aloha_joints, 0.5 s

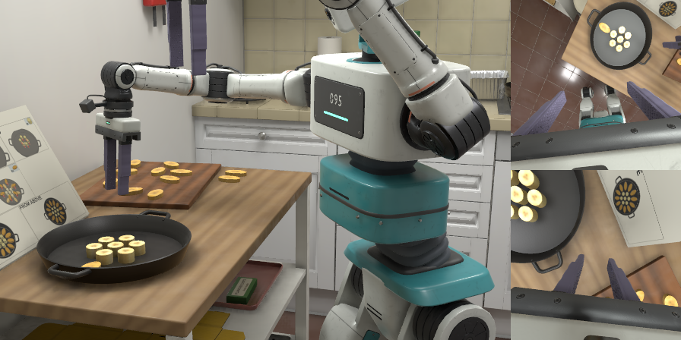R joints 81 61 -71 87 85 -96 8, 513 -385 85, 8 3 -100, 31 -95 0, 49. L joints 147 -13 -136 39 -14 108 -140, 440 -19 405, 0 0 -100, 0 -100 0, 128. Torso joints 343. Base. Camera 804 1228 556, -36 -90 -26, -93 37 -1
[2.574, -0.235, -2.367, 0.675, -0.251, 1.890, -2.448, 1.00, 1.417, 1.057, -1.242, 1.523, 1.477, -1.676, 0.132, 0.38, 0.343, 0.000, 0.000, 0.000]

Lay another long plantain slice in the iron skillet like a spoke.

[2.570, -0.238, -2.365, 0.660, -0.254, 1.900, -2.450, 1.00, 1.418, 1.243, -1.247, 1.420, 1.493, -1.722, 0.053, 0.38, 0.341, 0.000, 0.000, 0.000]
